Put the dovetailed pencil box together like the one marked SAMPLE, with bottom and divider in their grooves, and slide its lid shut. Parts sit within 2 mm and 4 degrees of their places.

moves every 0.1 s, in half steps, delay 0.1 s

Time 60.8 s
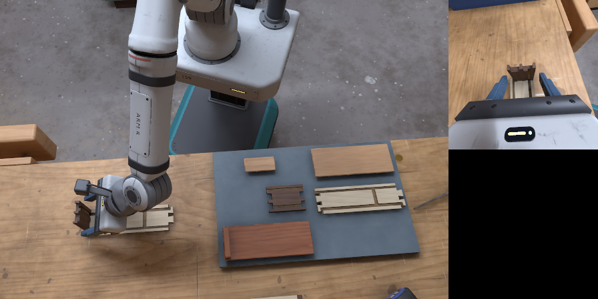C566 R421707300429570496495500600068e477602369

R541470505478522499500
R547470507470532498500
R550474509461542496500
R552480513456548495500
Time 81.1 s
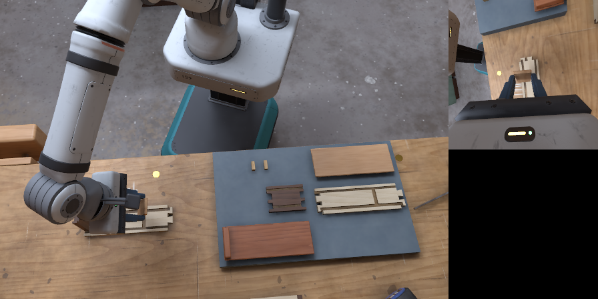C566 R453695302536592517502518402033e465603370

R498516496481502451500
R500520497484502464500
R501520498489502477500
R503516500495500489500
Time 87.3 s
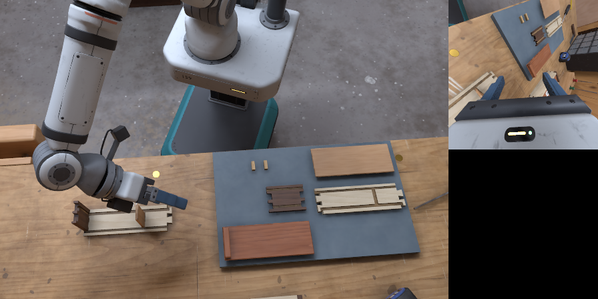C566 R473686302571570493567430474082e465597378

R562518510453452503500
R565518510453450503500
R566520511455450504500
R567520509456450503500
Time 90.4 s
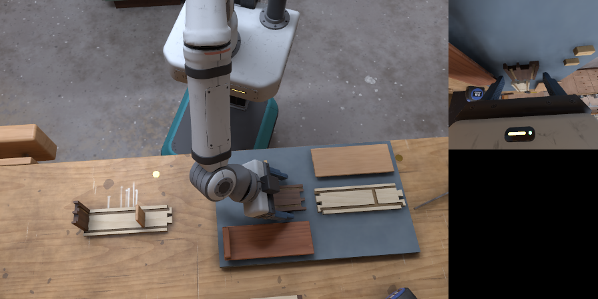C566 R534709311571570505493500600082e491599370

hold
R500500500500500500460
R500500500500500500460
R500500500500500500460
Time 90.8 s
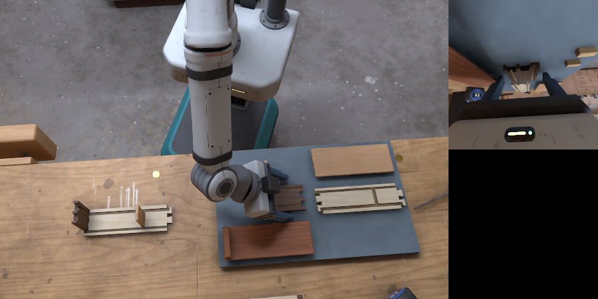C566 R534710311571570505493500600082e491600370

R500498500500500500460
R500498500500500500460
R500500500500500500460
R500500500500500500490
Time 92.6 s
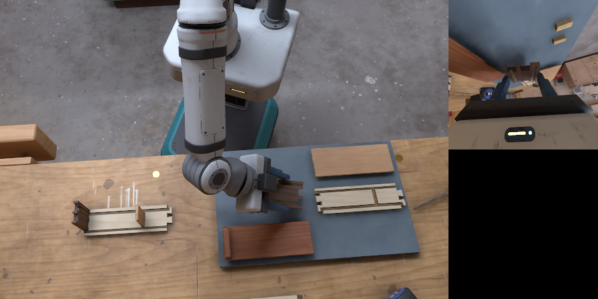C566 R531701310571570504510485598059e489595376

R450470491546550501500
R447476491547552500500
R444480492546552501500
R441482492546552501500
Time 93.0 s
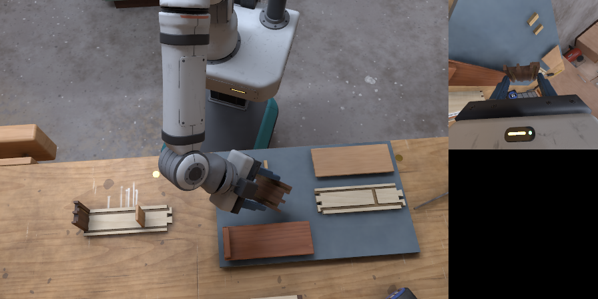C566 R520693308571570501545453576059e485593380

R441484489546550501500
R441488489546550499500
R440492491546550499500
R440492491547552500500
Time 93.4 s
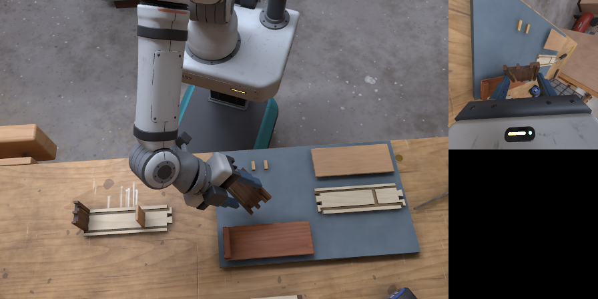C566 R508690306571571499566434536059e480593381

R441494489547550500500
R441496492547550500500
R440500491547550500500
R441500492547550500500
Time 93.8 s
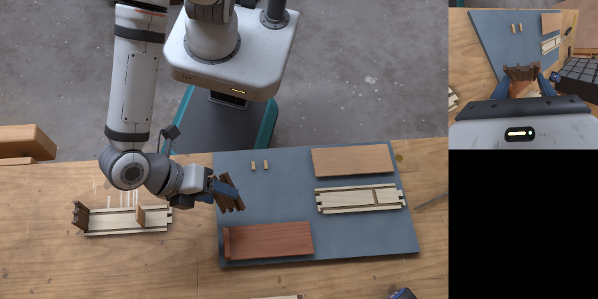C566 R496689305570571497570430488059e475594380

R443504490547550500500
R444506492548550498500
R446510493548548498500
R448512494548548498500
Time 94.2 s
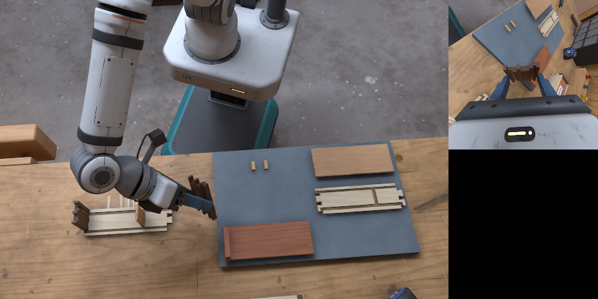C566 R484689303570571497557442442059e470596378

R452516495548548498500
R456520495550546499500
R464528496550542499500
R471534496547538500500
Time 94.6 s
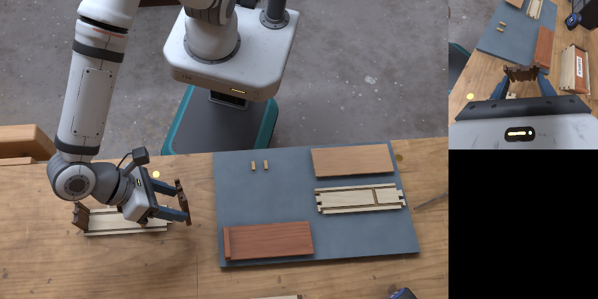C566 R474693302570571499531468411059e464600374

R478538499540532499500
R487536501530524500500
R494528501517514500500
R497520500509506501500
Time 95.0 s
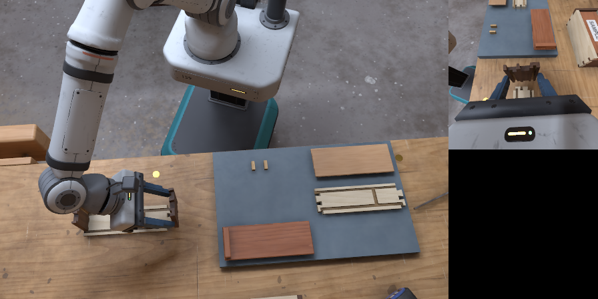C566 R469700301571571503509496400059e460606369

R499510502
hold
hold
hold
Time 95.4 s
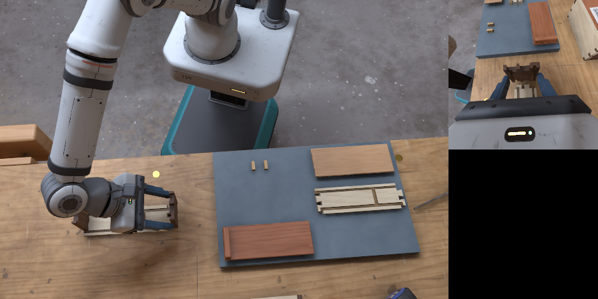C566 R468703302570571504506500400059e460607368

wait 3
R498500499
R496500499
R491502499
R490502500500502497500
R488502499
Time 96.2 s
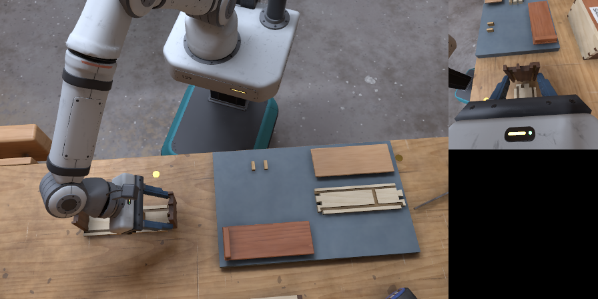C566 R467703301570571504506500400059e459608367

R488502499
R488502499
R491506499
R493508500
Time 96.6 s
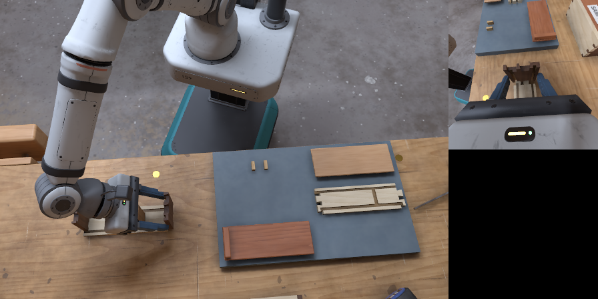C566 R465703301571570504505499400059e458609367

R496510499
R499512502
R500512500
R500512500
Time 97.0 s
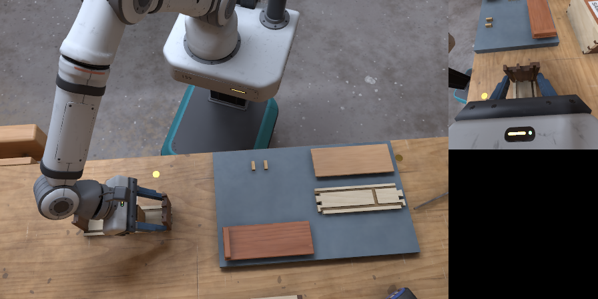C566 R464705301571570503506499400059e457610366

R500510500
R500512500
R500510500
R500510500
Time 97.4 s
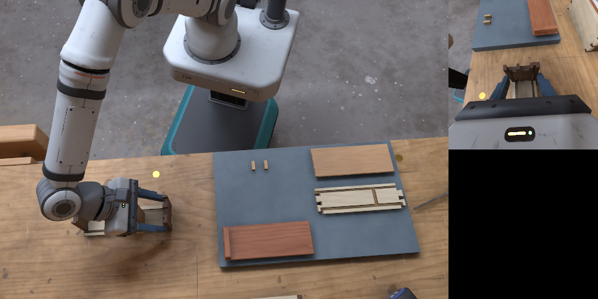C566 R464708301571570503505499400059e456611365

R500500500
hold
hold
hold
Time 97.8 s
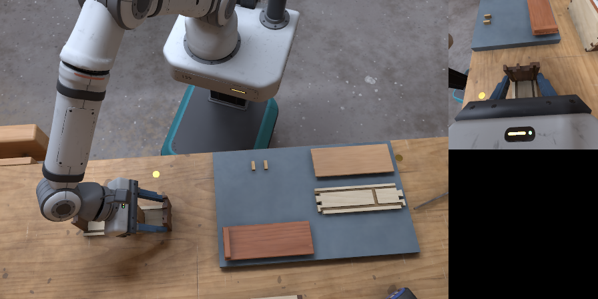C566 R464708301571570503505499400059e456611365

hold
hold
R502500501500500500521
hold
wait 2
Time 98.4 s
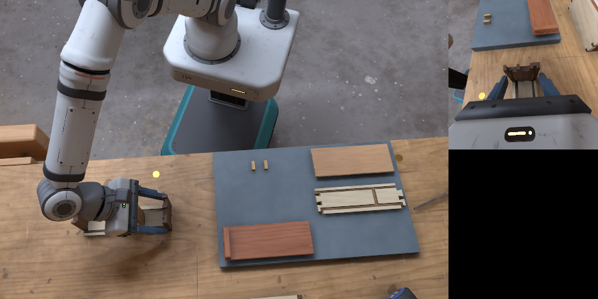C566 R464708301571570504505500400067e456611365

hold
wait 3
R500492500
R500482500
R500466500
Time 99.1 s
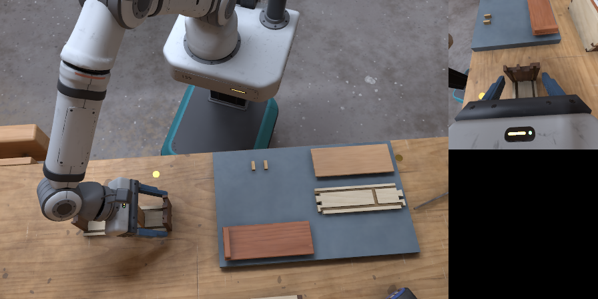C566 R464708301571570504505500400080e456611365

R502452501
R509438501497504500500
R519432504496508499508
R542436511494512498500
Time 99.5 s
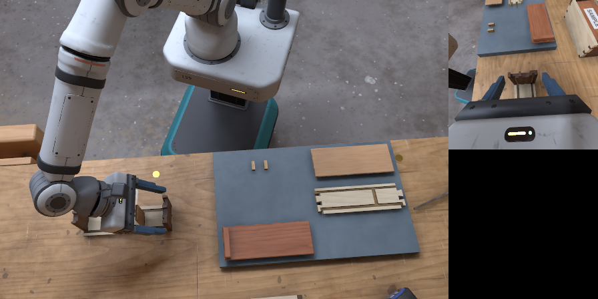C566 R465699301571570502504499400080e458606369

R564448517494516498500
R590466523497516498500
R608482529498516496500
R617498533501512496500
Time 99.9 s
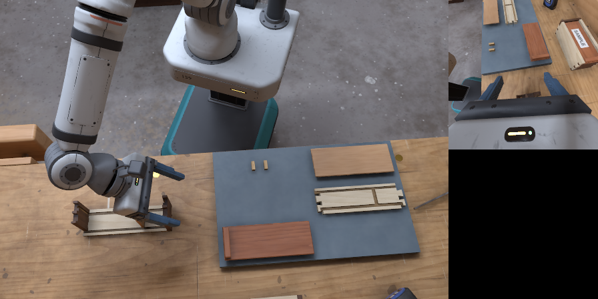C566 R477688304572569493494495400088e467596379

R619506537502508497500
R619514537504502498500
R619518537504500498500
R618520539506498499500
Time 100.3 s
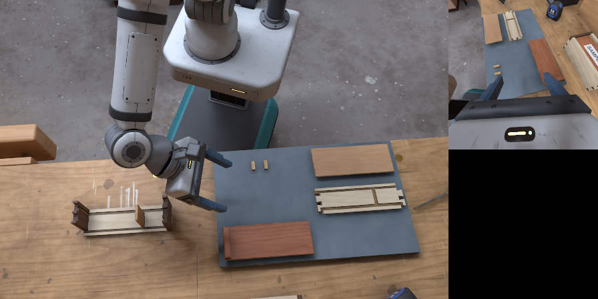C566 R502689311572568489488496401088e478590387

R618522539506496499500
R616522537504494501500
R616522537503492502500
R618522539502490501500
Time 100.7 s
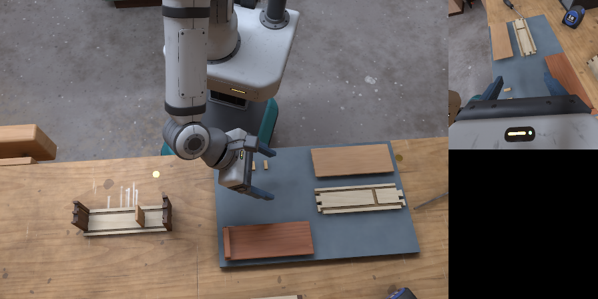C566 R526693318573568493490500400088e487588389

R619522537502490501500
R619522537500488503500
R616518537500488503500
R606514535499488502500
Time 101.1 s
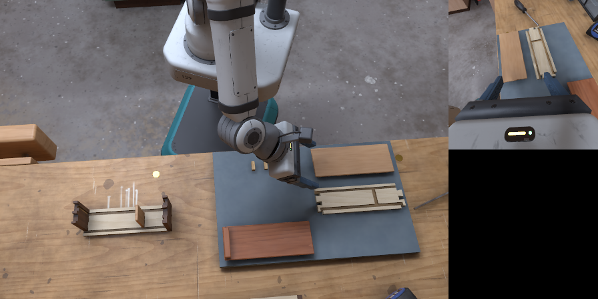C566 R551698326572570499497501400088e497589389

R590512529497490500500
R567508519497492500500
R543504512
R521500505
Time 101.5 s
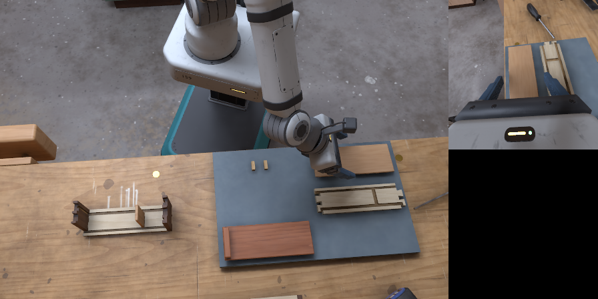C566 R570701332570571503505500400088e506590388

hold
R500500500500498500500
hold
hold
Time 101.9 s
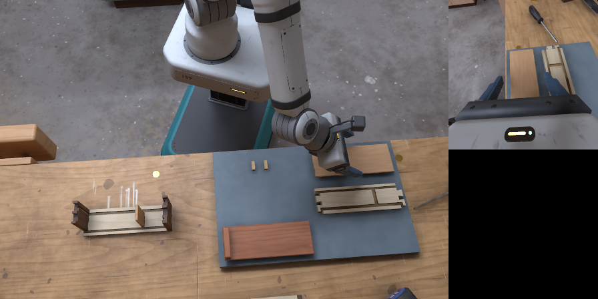C566 R572701333570571504505500400088e507590388

hold
hold
R504508501
R510518503
R518526503500498500500
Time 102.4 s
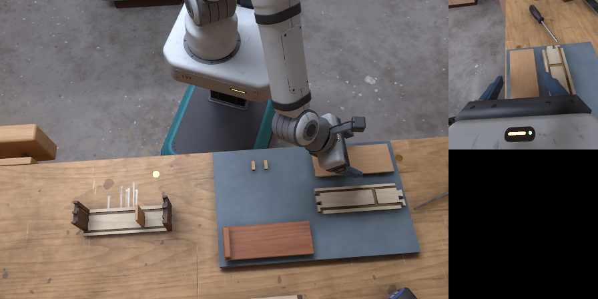C566 R573702333570571504506500400088e507590388

R518530503
R513526502
R509520501
R507510500
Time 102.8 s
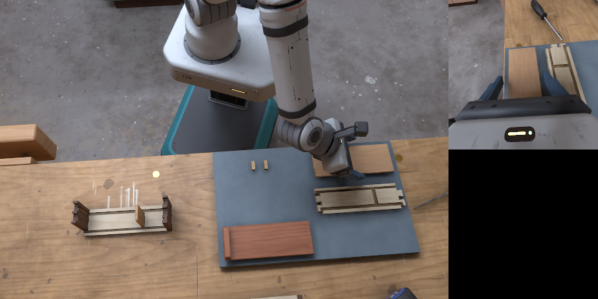C566 R576708334570571505507500400088e511593384

R504508501
hold
hold
hold
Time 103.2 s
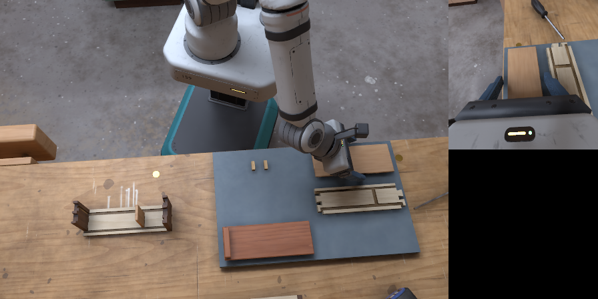C566 R577709334570571505507500400088e512594383

R500500500500500500460
R500500500500500500460
R500500500500500500460
R500498500500500500460
R500498500500500500460
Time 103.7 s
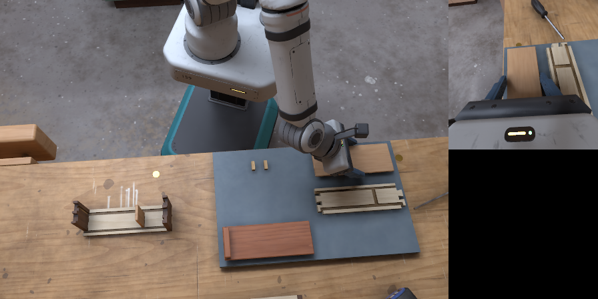C566 R577709334570571505507500400072e512594383

R500500500500500500490
R500500500500500500490
R500500500500500500490
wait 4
R500492500498498499500
R500482500497496500500
R494470501490490503500
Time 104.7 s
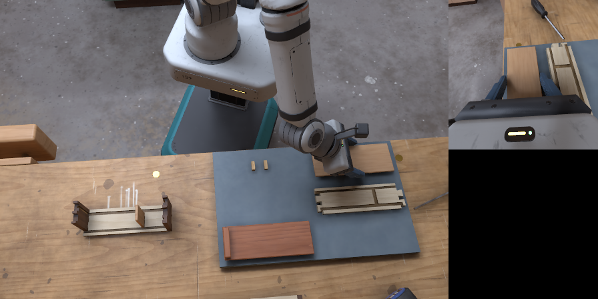C566 R577709334571571505507500400071e511594383

R489460502484482505500
R476454500474472508500
R461454499465462511500
R444460499458454517500
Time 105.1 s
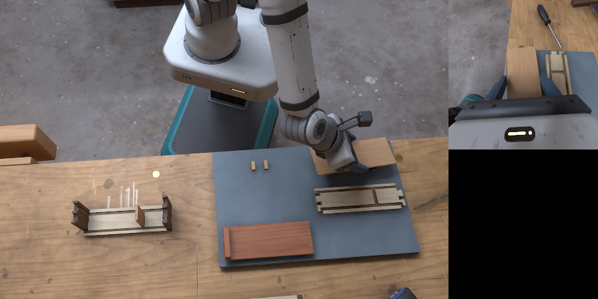C566 R574701334567574505519489403071e509590389

R428466500458452521500
R414474499460452525500
R402478498460452528500
R392482498462450532500
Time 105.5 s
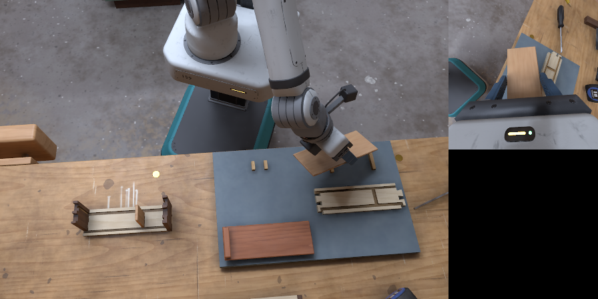C566 R560694334555583502552467421071e502585399

R384486500465450534500
R377490499467450538500
R371492498471450540500
R365496498477452542500
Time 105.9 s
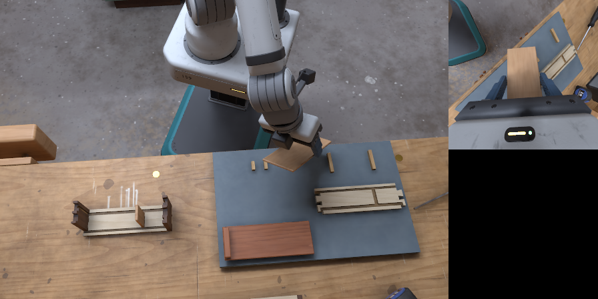C566 R537691334535593495582466454071e496582409

R362498499481452543500
R361500498485452544500
R360502499490452547500
R360506499496452546500
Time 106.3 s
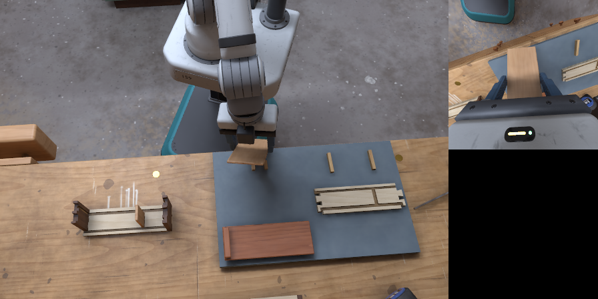C566 R509690333510599489599489490071e492580416

R360508502501454546500
R360510502508454547500
R362510503513454547500
R363514502519452546500
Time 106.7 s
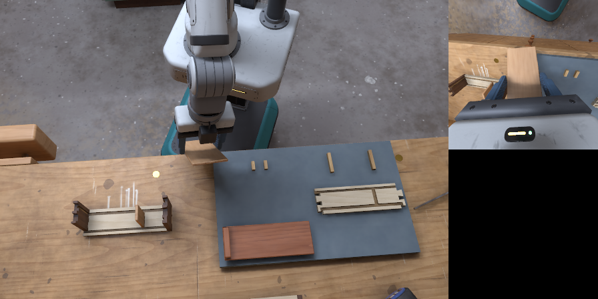C566 R480692334483598488595520524071e490580416

R364516503523452544500
R367518502527452542500
R372520503532452538500
R379526503536452536500
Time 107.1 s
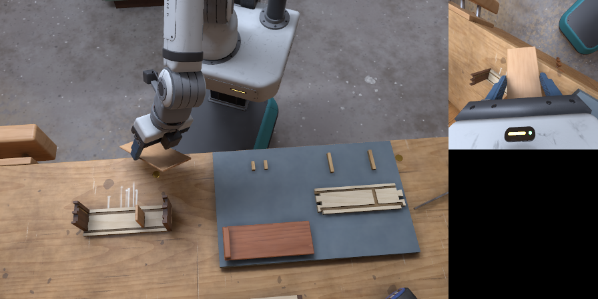C566 R453695334458590492572539558071e487581409

R389530503540452534500
R399532503540450529500
R410536501542450528500
R426542503541452522500
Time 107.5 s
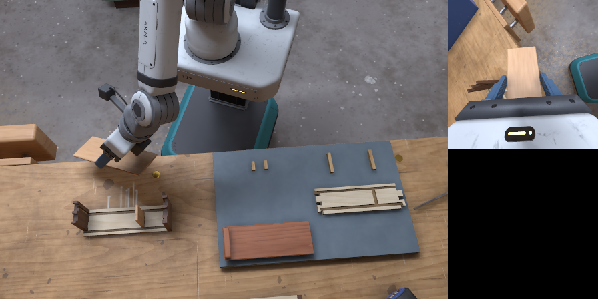C566 R429700335440580497538531587071e481585398

R442546502540454519500
R459546502535460513500
R474542501527468510500
R490532500516480505500
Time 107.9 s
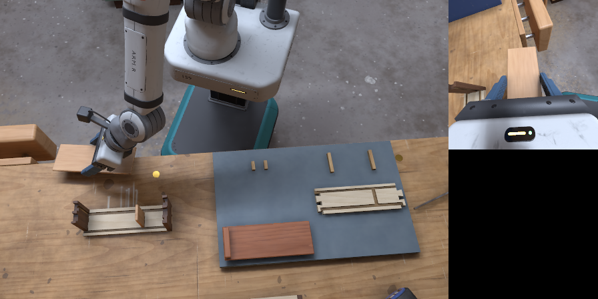C566 R416709335431572498505508600071e474590387

R497522500508490503500
R499512502
hold
hold
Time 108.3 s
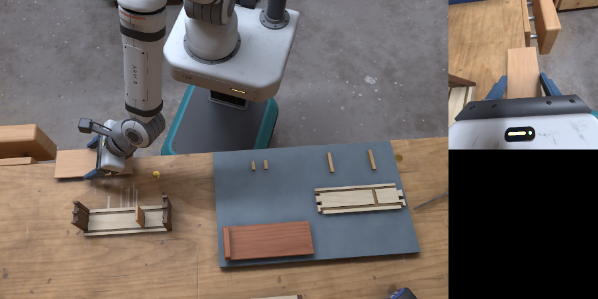C566 R415714335429571496495500600071e473593383

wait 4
R500502500
R500506500
R502510501501500498500
R502512501
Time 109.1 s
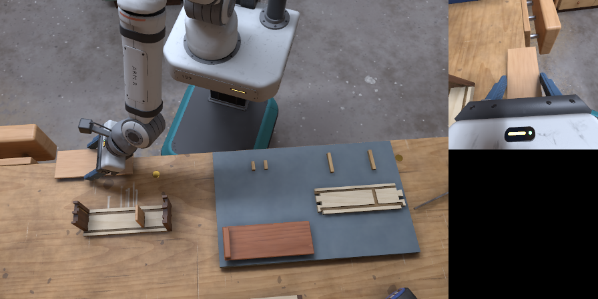C566 R415715335429571497495500600071e472593382

R502512501
R500512500
R500500500
hold
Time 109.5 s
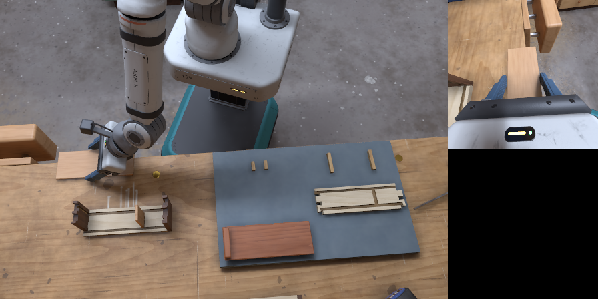C566 R415716335429570496495501600071e472594381

hold
R499500502500500500500
hold
R500500500
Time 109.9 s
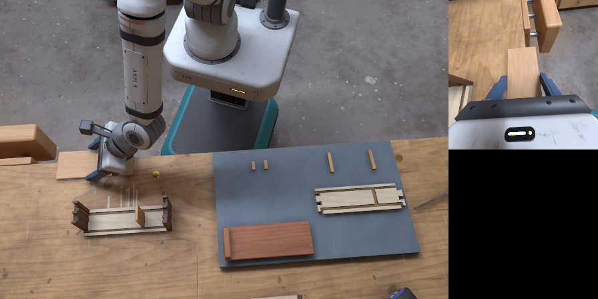C566 R415716335430571497495500600071e472594381

R500500500500500500517
hold
hold
hold
hold
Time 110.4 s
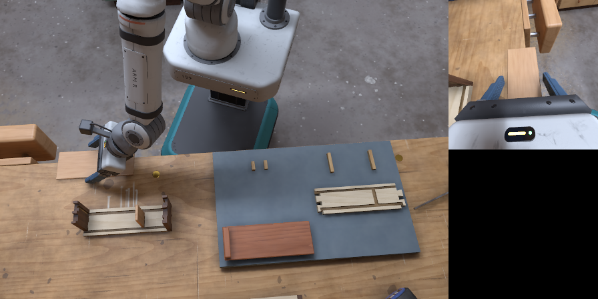C566 R415716335430571497495500600087e472594381

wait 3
R500492500
R500482500
R501472498496496492500
R503466500490492483460
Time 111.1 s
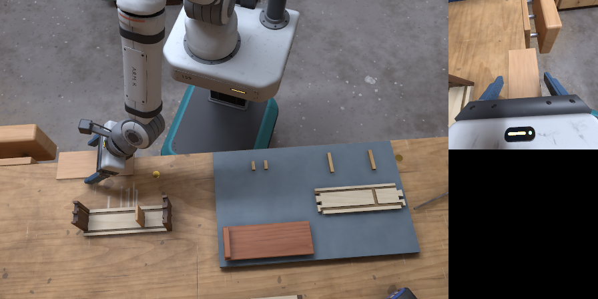C566 R415715335430571497495500600088e472593383

R502466504480488473460
R504472505473484466460
R504480505467478461460
R503488507465476460460
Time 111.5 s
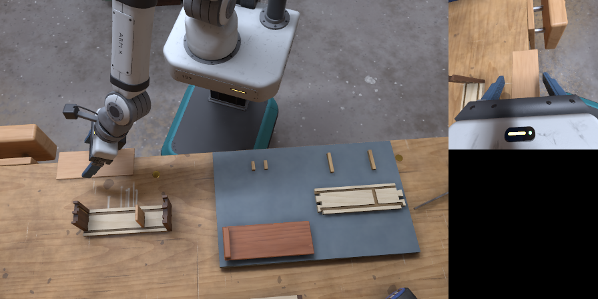C566 R415708336444581482488514598077e473587396

R501496513462478460460
R498500513460480463467
R497502515455482467500
R494500515452484470500
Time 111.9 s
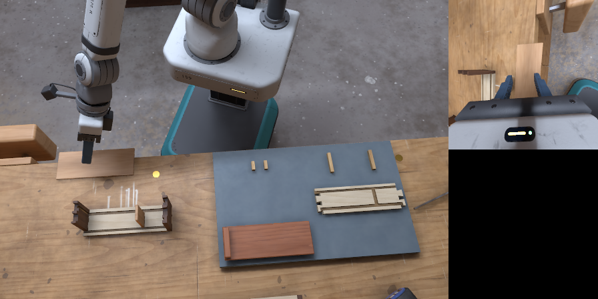C566 R415707338472584453481543588041e469584407

R494502518448488472500
R493502520446490476500
R489500522444496479500
R488500523441500479500
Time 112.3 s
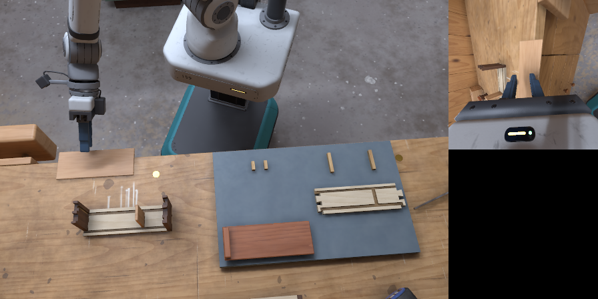C566 R414708342492565424485574565026e456587409

R486500527439506483500
R482498529438510487500
R480496530443512490500
R483498527450514494500
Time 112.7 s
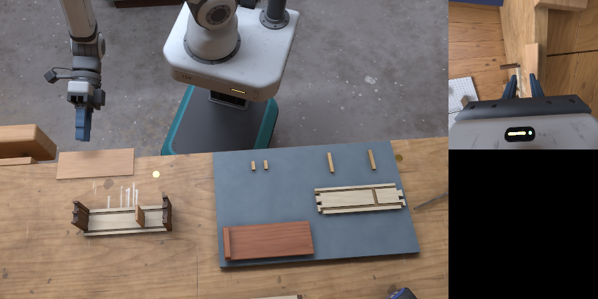C566 R411708347495529404496596529026e432600410

R488498521464512496500
R492500514477508498500
R498500506487504501500
hold
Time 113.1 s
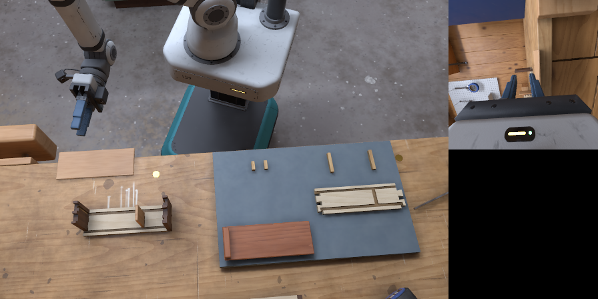C566 R408707352488503401500600503026e417613410

R501500498
hold
hold
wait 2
R499510494
